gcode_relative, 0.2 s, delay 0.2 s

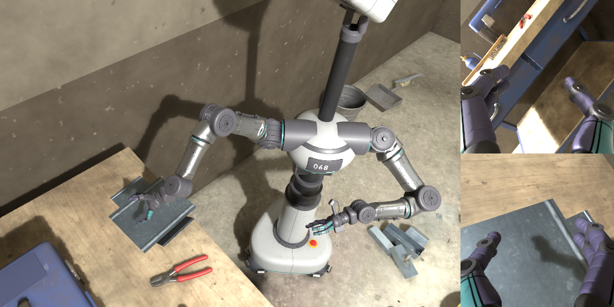R 305 -584 62, 16 -79 -59, -85 -41 33, 65, tips 0 -39 96, 8 38 97, -8 38 97. L 300 -39 5, 35 -93 -13, -66 -14 -74, 48, tips 0 30 97, 8 -29 97, -8 -29 97. Camera 809 -272 945, -65 -3 -76, -6 100 1

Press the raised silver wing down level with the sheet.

T1 G91 G1 X-1.8 Y-30.1 Z-7.7 A2.6 B-4.2 C-2.6 S65.4
T2 G91 G1 X0.0 Y0.0 Z0.0 A0.0 B0.0 C0.0 S48.7
